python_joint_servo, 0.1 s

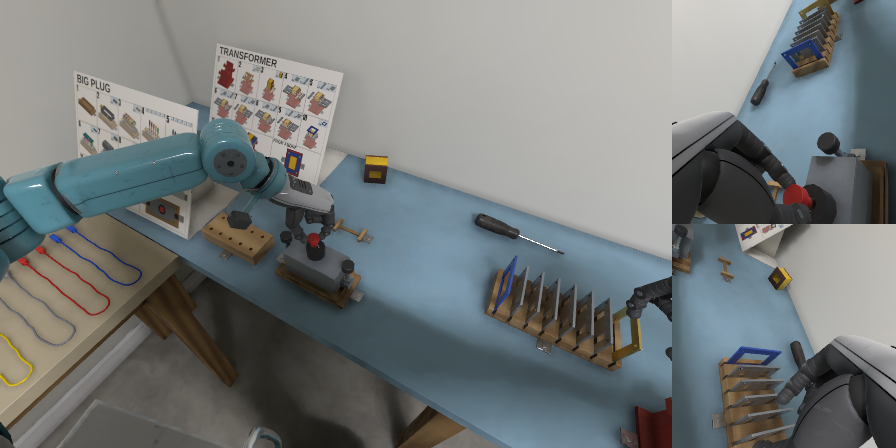R joints 25 95 -32 129 82 -42 9, 383 -334 193, 0 1 -100, 86 51 0, 25, tips 15 19 124, 15 74 125, 7 43 74. L joints 65 52 -69 109 77 -57 -8, 460 155 142, 0 0 -100, -50 86 0, 8, tips 15 -30 124, 15 -62 125, 7 -45 62. Torso joints 383. Base. Head 15 48. Camera 120 21 578, 65 17 -74, 26 -97 0
right.servo_j([0.444, 1.657, -0.552, 2.247, 1.425, -0.736, 0.164])
right.gripper.move(0.025)
right.move_thumb(0.015, 0.019, 0.124)
right.move_index(0.015, 0.074, 0.125)
right.move_middle(0.007, 0.043, 0.074)
left.servo_j([1.131, 0.901, -1.201, 1.902, 1.340, -0.986, -0.132])
left.gripper.move(0.008)
left.move_thumb(0.015, -0.030, 0.124)
left.move_index(0.015, -0.062, 0.125)
left.move_middle(0.007, -0.045, 0.062)
torso.move(0.383)
base.move(0.000, 0.000, 0.000)
head.move(0.263, 0.838)

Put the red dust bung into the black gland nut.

left.servo_j([1.140, 0.876, -1.209, 1.874, 1.347, -1.010, -0.133])
left.gripper.move(0.000)
left.move_thumb(0.015, -0.040, 0.122)
left.move_index(0.017, -0.052, 0.122)
